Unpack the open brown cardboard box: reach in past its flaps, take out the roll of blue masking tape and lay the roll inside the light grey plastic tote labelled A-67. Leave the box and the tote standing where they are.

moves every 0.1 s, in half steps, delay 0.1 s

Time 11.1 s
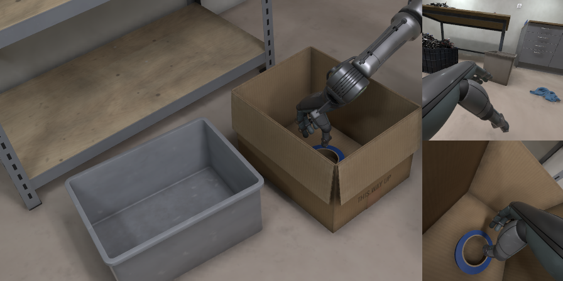C543 R537757520509600495443509581048t518523648i525588649m505589649r485589645l467592630e616674547 L677712272423562512539532586114t518513647i525376648m505376649r485375645l467377622e797657326

hold
R498514504t500502500i500499500m500499500r500498500l500498500
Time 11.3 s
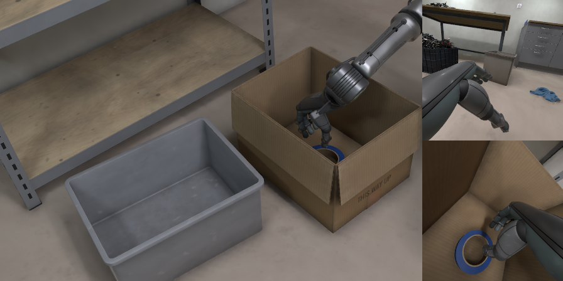C543 R537757520509599495442509581048t518523648i525588649m505589649r485589645l467592630e616675546 L677712272423562512539532586114t518513647i525376648m505376649r485375645l467377622e797657326

R496530508t500505500i500495500m500495500r500495500l500495500
R494546512l500495500
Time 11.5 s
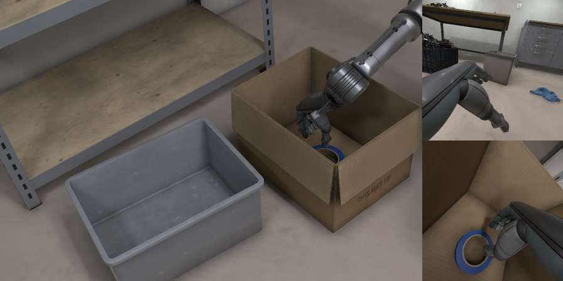C543 R537757520509600495442509581047t518523648i525588649m505589649r485589645l467591630e616675546 L677712272423562512539532586114t518513647i525376648m505376649r485375645l467377622e797657326

R494554512t500505500i500495500m500495500r500495500l500495500
R497552510t500504500i500495500m500495500r500495500l500495500
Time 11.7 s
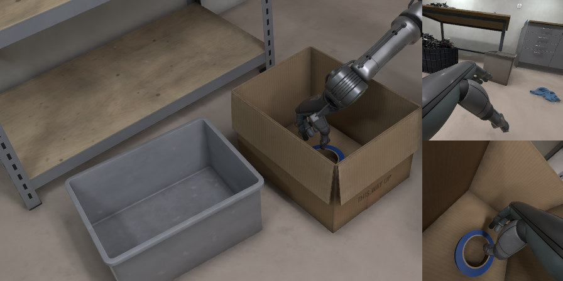C543 R536761520509599495442509581040t518527648i525584649m505585649r485585645l467587630e616676545 L677712272423562512539532586114t518513647i525376648m505376649r485375645l467377622e797657326

R499548506t500504500i500495500m500495500r500495500l500495500
R500536503t499504500i500495500m500495500r500495500l500495500
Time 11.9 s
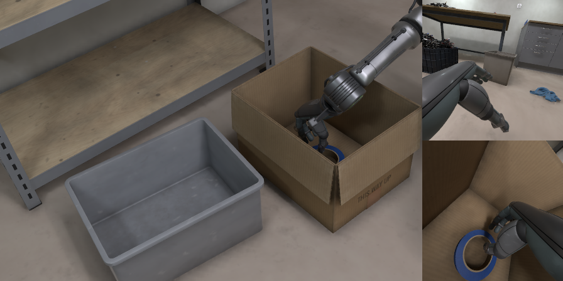C543 R536765521509599495442509581035t518529648i525582649m505582649r485582645l467585630e616679543 L677712272423562512539532586114t518513647i525376648m505376649r485375645l467377622e797657326

R500526500t499504500i500495500m500495500r500495500l500495500
R500516500t500504500i500495500m500495500r500495500l500495500
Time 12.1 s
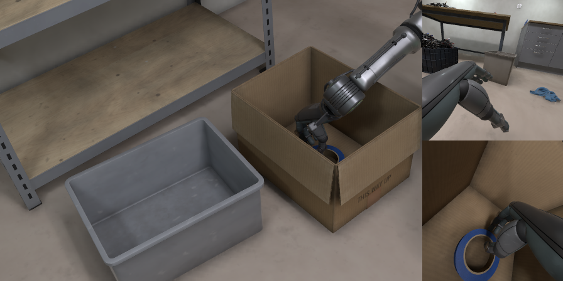C543 R536768522509599495442509581029t518531648i525578649m505579649r485579645l467581630e617681541 L677712272423562512539532586114t518513647i525376648m505376649r485375645l467377622e797657326

R500510500t500505500i500495500m500495500r500495500l500495500
R500508500t500505500i500495500m500495500r500495500l500495500
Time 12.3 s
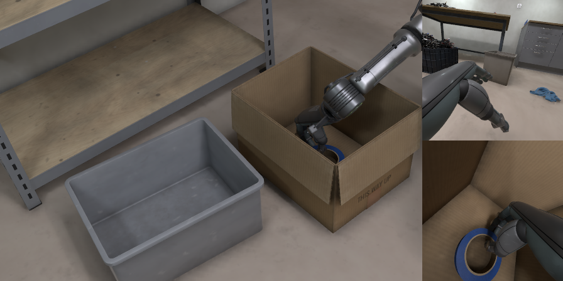C543 R536770522509599495442509581024t518534648i525575649m505575649r485576645l467578630e617682540 L677712272423562512539532586114t518513647i525376648m505376649r485375645l467377622e797657326

Rt500505500i500501500m500495500r500495500l500495500
Rt500505500m500495500r500495500l500495500
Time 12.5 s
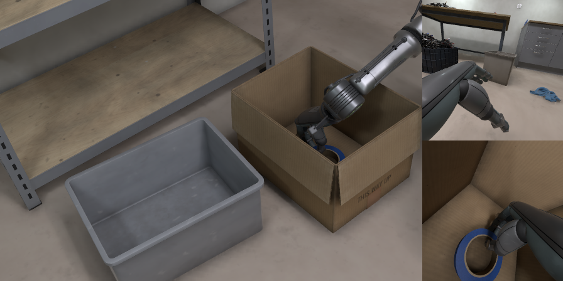C543 R536771522509600495442509581017t518537648i525572649m505572649r485572645l467575630e617682539 L677712272423562512539532586114t518513647i525376648m505376649r485375645l467377622e797657326

Rt500505500m500495500r500495500l500495500
Rt500506498i500496499m500499499
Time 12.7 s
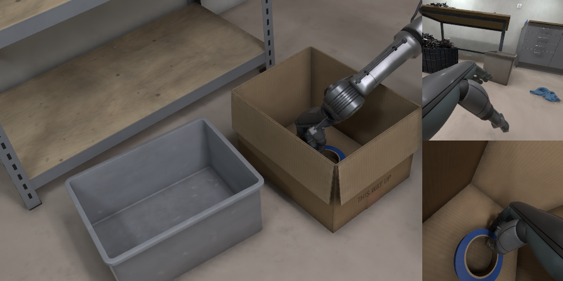C543 R536771522509600495442509581014t518539648i525574649m505570649r485569645l467572630e617682539 L677712272423562512539532586114t518513647i525376648m505376649r485375645l467377622e797657326

Rt502518493i499488497m500496497
Rt503530487i499483494m501492495
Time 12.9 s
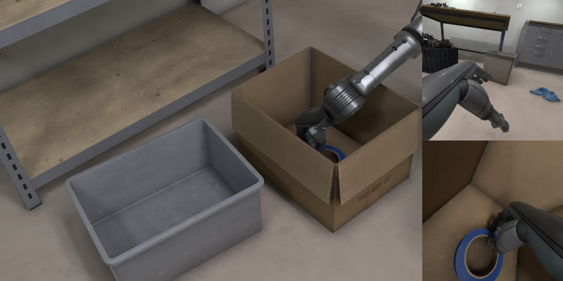C543 R536771522509600495442509581013t518540648i525574649m505569650r485566645l467569630e617682539 L677712272423562512539532586114t518513647i525376648m505376649r485375645l467377622e797657326

Rt504533485i499482493m501489495
Rt503525490i499485495m501491496
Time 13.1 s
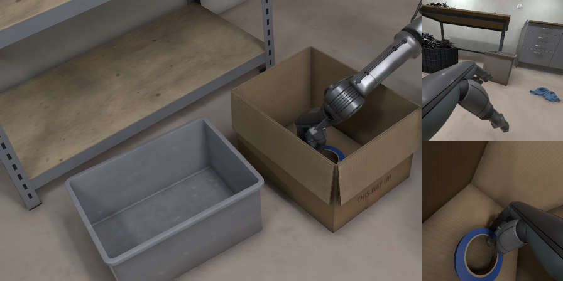C543 R536771522509600495442509581010t518543647i525571649m505570649r485566645l467568630e617682539 L677712272423562512539532586114t518513647i525376648m505376649r485375645l467377622e797657326

Rt502524491
hold
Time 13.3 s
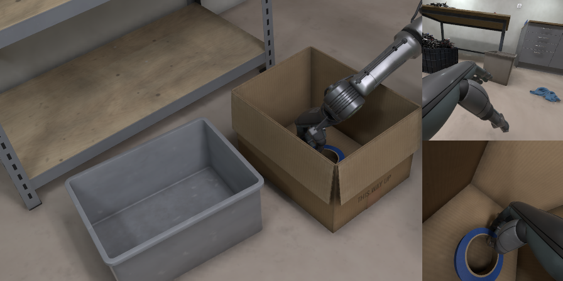C543 R536771522509600496442509581009t518544647i525571649m505570649r485566645l467568630e617682539 L677712272423562512539532586114t518513647i525376648m505376649r485375645l467377622e797657326

R500498500
R500494500
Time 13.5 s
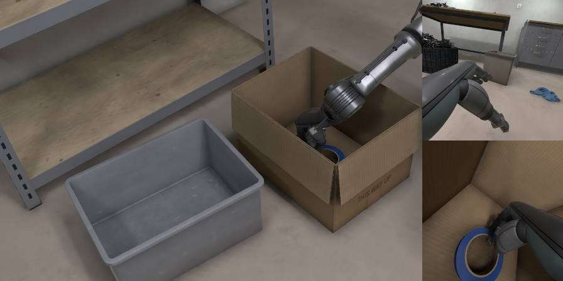C543 R536771522509600496442509581009t518543647i525571649m505570649r485566645l467568630e617682539 L677712272423562512539532586114t518513647i525376648m505376649r485375645l467377622e797657326

R502474499
R502446499501500504500
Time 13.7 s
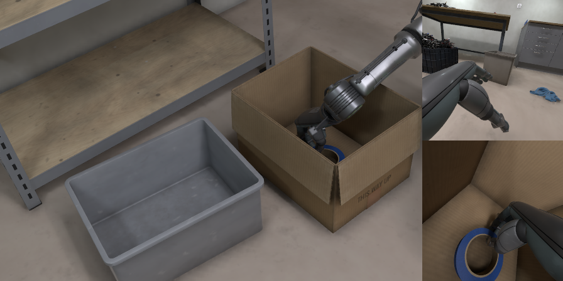C543 R536771522509600495442509581009t518543647i525571649m505570649r485566645l467568630e617682539 L677712272423562512539532586114t518513647i525376648m505376649r485375645l467377622e797657326

R502412499508496514500
R500388497514494525500
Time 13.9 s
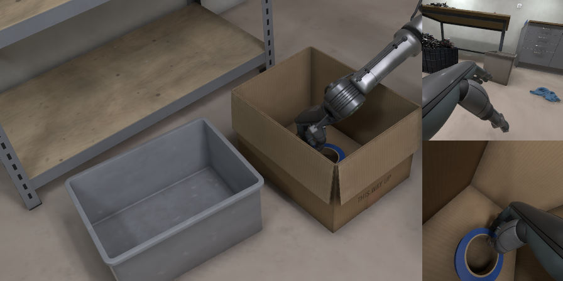C543 R536768522508600496442508581009t518543647i525571649m505570649r485566645l467568630e617681541 L677712272423562512539532586114t518513647i525376648m505376649r485375645l467377622e797657326

R498378494519490536500t503526489i499484494m500490496
R495378494521490542500t503530487i499482493m500489495
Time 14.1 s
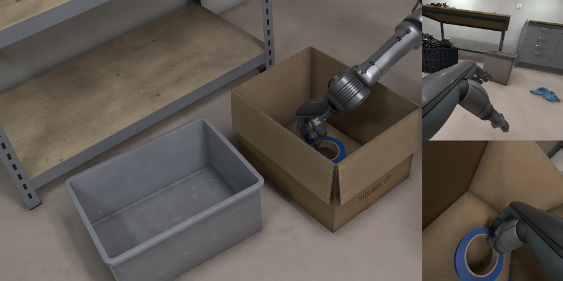C543 R535760522503600499441503581009t518543647i525571649m505570649r485566645l467568630e619678544 L677712272423562512539532586114t518513647i525376648m505376649r485375645l467377622e797657326

R491382492522488543500t504533485i499480492m500488495
R490384490524488545500t504535483i499479491m501487494
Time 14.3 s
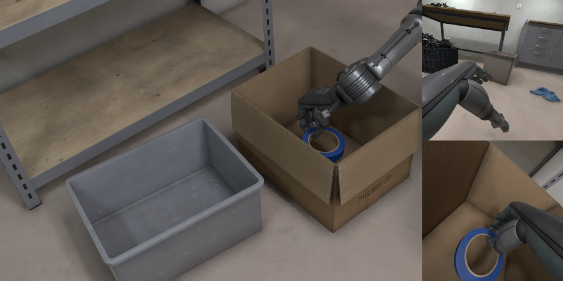C543 R535751521493600504439492579009t518544647i525571649m505570649r485566645l467568630e622675547 L677712272423562512539532586114t518513647i525376648m505376649r485375645l467377622e797657326

R487382490524486545500t504536483i499478491m501486494r500499500l500499500
R487380490524484545500t504535483r500498500
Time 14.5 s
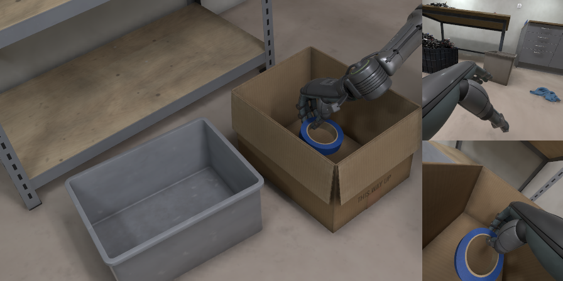C543 R533742521481598510438480576009t518544647i525571649m504570649r485566645l467568630e625674548 L677712272423562512539532586114t518513647i525376648m505376649r485375645l467377622e797657326

R480374487525480544500
R476370485527478540500
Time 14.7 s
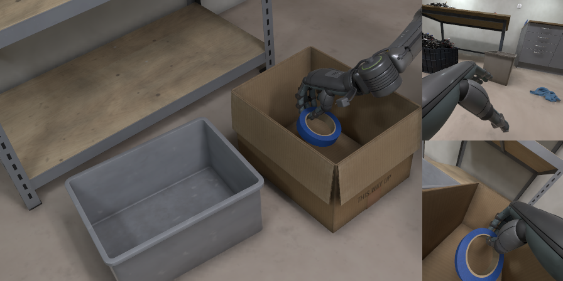C543 R532733520469594515438468572008t518544647i527571649m504570649r485565645l467567630e628673549 L677712272423562512539532586114t518513647i525376648m505376649r485375645l467377622e797657326

R467364482526476535500
R458362481523476530500
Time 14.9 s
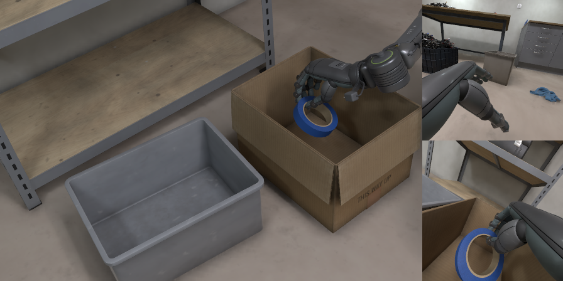C543 R530723520458589519438457566008t518544647i527571649m504570649r485564645l467567630e630672550 L677712272423562512539532586114t518513647i525376648m505376649r485375645l467377622e797657326

R446364475519474526500
R435370466517474520500
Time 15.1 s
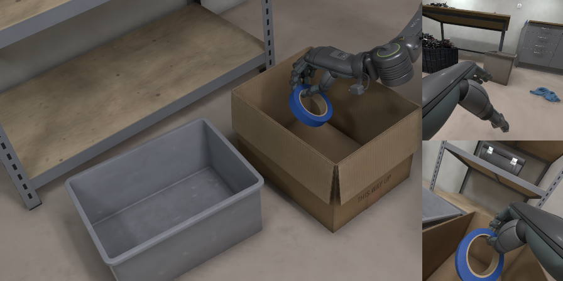C543 R527712518449583522439447559008t518544647i527571649m504570649r485564645l467567630e628668553 L677712272423562512539532586114t518513647i525376648m505376649r485375645l467377622e797657326

R419384456515474516500
R406398445512474513500
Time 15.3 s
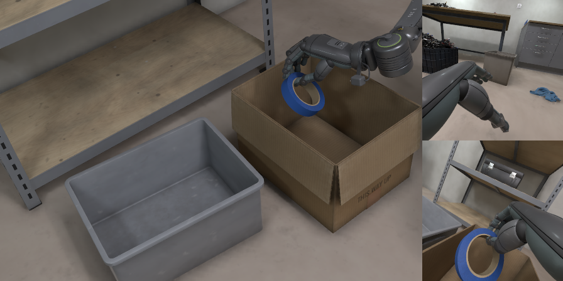C543 R522701516443579522438441552008t518544647i527571649m504570649r485564645l467567630e623662557 L677712272423562512539532586114t518513647i525376648m505376649r485375645l467377622e797657326

R392420439510476510500
R381440434509476508500
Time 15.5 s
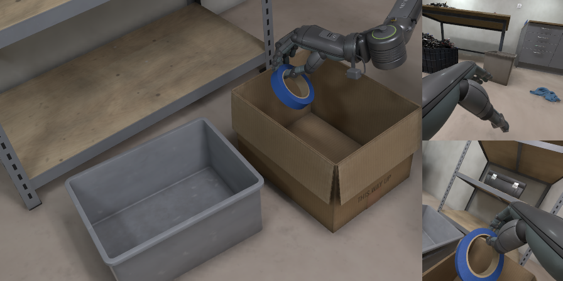C543 R515693513439576521437437545008t518544647i527571649m504570649r485564645l467567630e614657559 L677712272423562512539532586114t518513647i525376648m505376649r485375645l467377622e797657326

R374466432508478507500
R370486433508478507500
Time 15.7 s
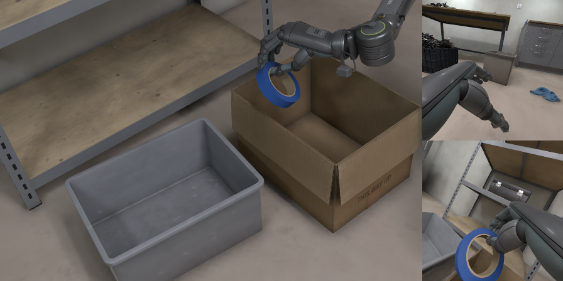C543 R506687507436574519436434539008t518544647i527571649m504570649r485564645l467567630e606655558 L677712272423562512539532586114t518513647i525376648m505376649r485375645l467377622e797657326

R370510433508478504500
R371530434506476501500t504534484i497477490m501485493
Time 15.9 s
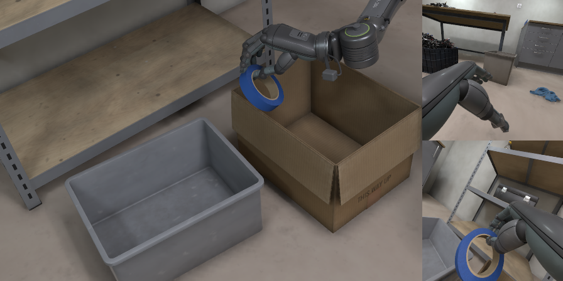C543 R496686502434573517435432534008t518544647i527571649m504570649r485564645l467567630e599658554 L677712272423563512539532586114t518513647i525376648m505376649r485375645l467377622e797657326

R374550435506476498500
R378564437505476494500
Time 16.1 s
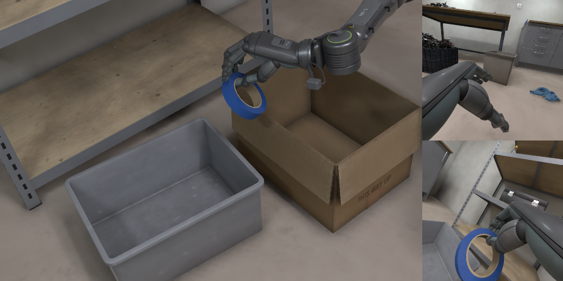C543 R485687497432572515433431528008t518544647i527571649m504570649r485564645l467567630e594663549 L677712272423563512539532586114t518513647i525376648m505376649r485375645l467377622e797657326

R383576440506478491500
R388586444504478485500
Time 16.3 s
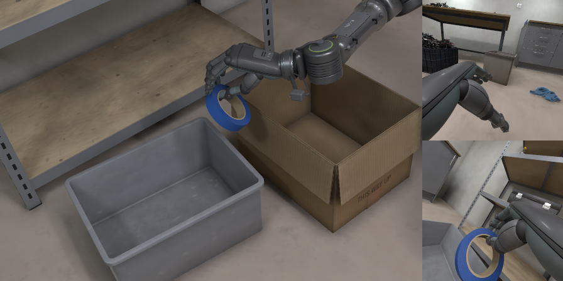C543 R475691492432573512431432523008t518544647i527571649m504570649r485564645l467567630e590669542 L677712272423563512539532586114t518513647i525376648m505376649r485375645l467377622e797657326

R395596446502480476500
R402604449502482469500
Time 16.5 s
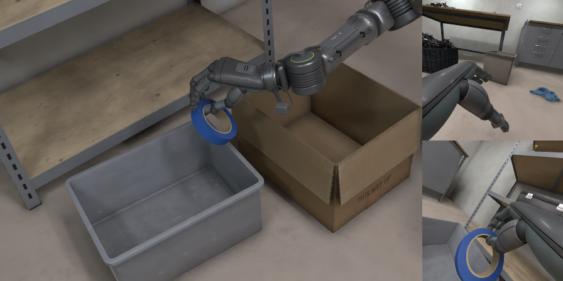C543 R466698487434575509427434518008t518544647i527571649m504570649r485564645l467567630e585673535 L677712272423563512539532586114t518513647i525376648m505376649r485375645l467377622e797657326

R411606454500486460500
R420608460501490454500
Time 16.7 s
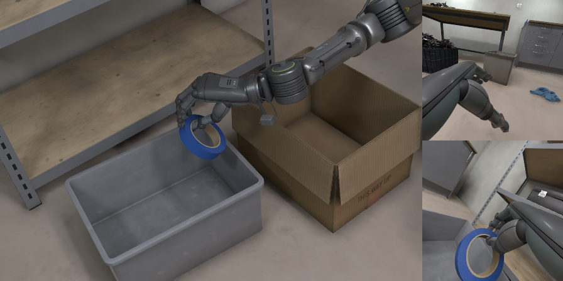C543 R458706483440580507422439513008t518544647i527571649m504570649r485564645l467567630e580676528 L677712272423563512539532586114t518513647i525376648m505376649r485375645l467377622e797657326

R429606468500492450500
R439604476499492448500
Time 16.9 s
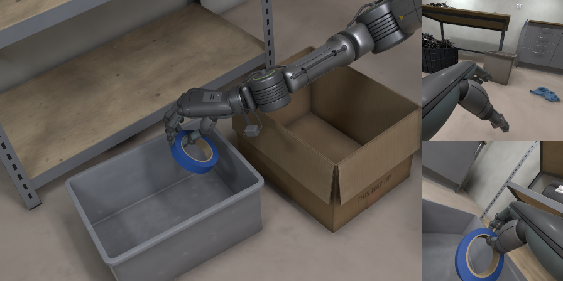C543 R452715480449586505415449511008t518544647i527571649m504570649r485564645l467567630e574678521 L677712272423563512539532586114t518513647i525376648m505376649r485375645l467377622e797657326

R448602484498494447500
R454602489496494448500
